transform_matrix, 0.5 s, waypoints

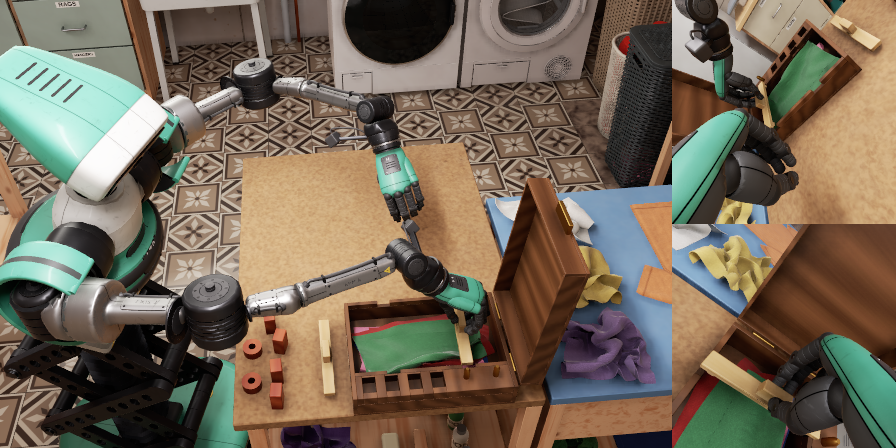R 755 -7 94, 5 0 -100, 97 23 4, 9, tips 16 35 124, 21 59 126, 4 59 125, -13 53 122, -27 55 109. L 608 213 142, 25 2 -97, -29 96 -6, 4, tips 15 -38 125, 21 -56 125, 4 -56 125, -12 -57 121, -27 -59 109. Base. Camera 716 -871 1171, -16 70 -70, 98 18 -4
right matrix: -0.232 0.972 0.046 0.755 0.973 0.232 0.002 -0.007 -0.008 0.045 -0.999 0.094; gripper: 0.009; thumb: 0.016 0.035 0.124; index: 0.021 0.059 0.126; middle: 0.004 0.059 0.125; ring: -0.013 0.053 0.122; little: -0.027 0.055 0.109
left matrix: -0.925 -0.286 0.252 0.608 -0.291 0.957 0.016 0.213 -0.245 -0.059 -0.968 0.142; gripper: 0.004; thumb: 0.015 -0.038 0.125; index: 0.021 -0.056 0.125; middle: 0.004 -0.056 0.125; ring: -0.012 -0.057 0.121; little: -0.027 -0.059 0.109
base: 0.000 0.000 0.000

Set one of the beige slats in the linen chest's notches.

right matrix: -0.232 0.972 0.046 0.754 0.973 0.232 0.002 -0.007 -0.008 0.045 -0.999 0.091; gripper: 0.000; thumb: 0.018 0.050 0.119; index: 0.020 0.048 0.122; middle: 0.004 0.053 0.122
left thumb: 0.015 -0.037 0.125; index: 0.021 -0.057 0.125; middle: 0.004 -0.057 0.125; ring: -0.012 -0.057 0.122; little: -0.027 -0.060 0.109
